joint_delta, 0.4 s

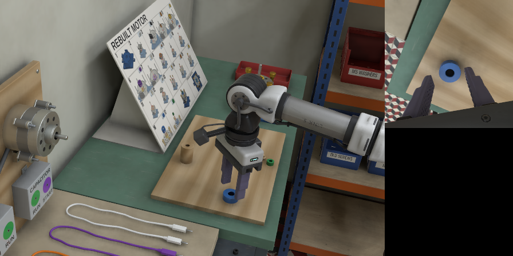R joints -86 94 86 102 85 93 127, 655 291 49, 0 0 -100, 60 -80 0, 47. Torso joints 589. Camera 635 1193 737, 11 -84 -53, -98 -18 8

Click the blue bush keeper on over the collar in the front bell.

R501487517503516486498500
